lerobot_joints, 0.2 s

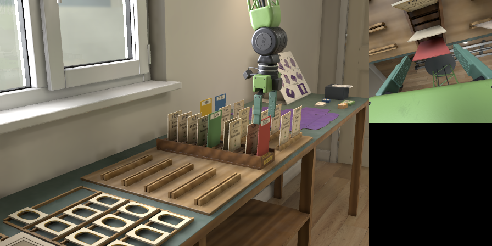R joints 15 47 145 0 -14 -1, 538 -125 172, 4 -1 -100, -24 -97 0, 104. Torso joints 816. Camera 326 1229 489, 33 -91 -24, -94 -34 -2
{"j1.pos": 14.7, "j2.pos": 46.9, "j3.pos": 145.1, "j4.pos": -0.1, "j5.pos": -14.3, "j6.pos": -0.6, "grip.pos": 100, "t1.pos": 815.7}

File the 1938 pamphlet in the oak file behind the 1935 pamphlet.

{"j1.pos": 14.7, "j2.pos": 44.3, "j3.pos": 145.1, "j4.pos": -0.1, "j5.pos": -11.6, "j6.pos": -0.6, "grip.pos": 100, "t1.pos": 815.5}
